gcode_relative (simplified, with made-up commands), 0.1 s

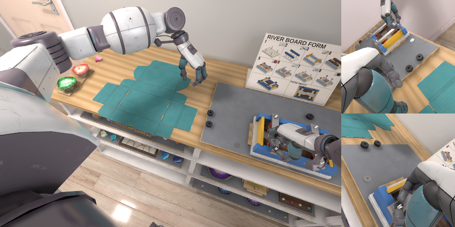R 546 -149 84, 0 0 -100, 70 71 0, 7, tips 24 37 134, 27 74 135, 9 54 84. L 641 280 145, 0 0 -100, 0 100 0, 34, tips 21 -31 154, 30 -85 155, 5 -85 155. Base. Camera 107 40 675, 49 32 -81, 55 -84 0

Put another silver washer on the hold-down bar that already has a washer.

T1 G91 G1 X0.0 Y0.1 Z0.8 A0.0 B0.0 C0.0 S9.5
T1 M100 (thumb) 0.0 -1.2 0.1
T1 M100 (index) 0.1 1.1 -0.2
T2 G91 G1 X0.0 Y0.0 Z0.0 A0.0 B0.0 C0.0 S34.1
